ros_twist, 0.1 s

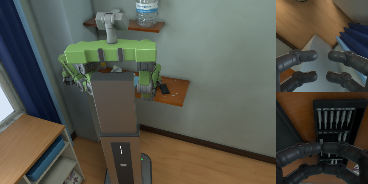R 510 -284 946, 34 -4 -94, 11 99 0, 0, tips 18 -7 130, 18 7 130, -18 6 130, -18 -6 130. L 368 484 1069, 1 0 -100, -34 94 0, 14, tips 18 15 131, 18 -14 130, -18 -14 130, -18 15 130. Base. Camera -1094 -211 2093, 79 5 -61, 3 -100 -4

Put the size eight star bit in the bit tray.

right_twist: {linear: {x: -0.003, y: -0.001, z: 0.001}, angular: {x: 0.00, y: 0.00, z: 0.00}}
right_gripper: {position: 0.000}
right_thumb: {thumb_x: 0.000, thumb_y: 0.000, thumb_z: 0.000}
right_index: {index_x: 0.000, index_y: 0.000, index_z: 0.000}
right_middle: {middle_x: 0.000, middle_y: 0.000, middle_z: 0.000}
right_ring: {ring_x: 0.000, ring_y: 0.000, ring_z: 0.000}
left_twist: {linear: {x: -0.004, y: -0.001, z: 0.002}, angular: {x: 0.00, y: 0.00, z: 0.00}}
left_gripper: {position: 0.014}
left_thumb: {thumb_x: 0.000, thumb_y: 0.000, thumb_z: 0.000}
left_index: {index_x: 0.000, index_y: 0.000, index_z: 0.000}
left_middle: {middle_x: 0.000, middle_y: 0.000, middle_z: 0.000}
left_ring: {ring_x: 0.000, ring_y: 0.000, ring_z: 0.000}
cmd_vel: {linear: {x: 0.000, y: 0.000}, angular: {z: 0.00}}
